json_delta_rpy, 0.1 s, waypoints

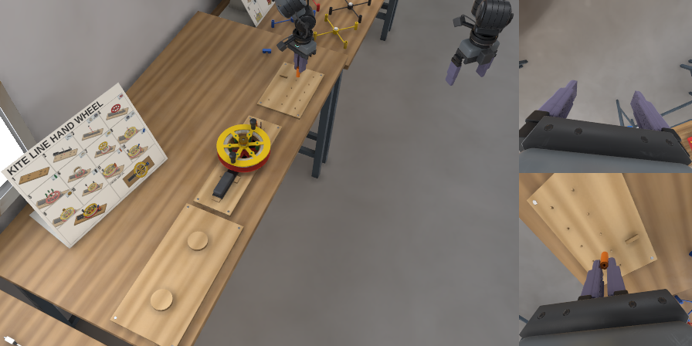R 31 -343 888, 1 0 -100, -92 -40 -1, 12. L 462 -18 1117, 0 0 -100, 0 100 0, 94. Base. Camera 1260 -938 2097, -55 20 -81, 34 94 0

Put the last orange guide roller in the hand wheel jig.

{"right": {"position": {"x": 58.5, "y": -62.0, "z": 11.5}, "rotation": {"roll": 0.0, "pitch": 0.0, "yaw": -8.6}, "grip": 0.00}, "left": {"position": {"x": 0.3, "y": 0.0, "z": 0.2}}, "base": {"forward": 0.0, "left": 0.1, "turn_left": 0.0}}
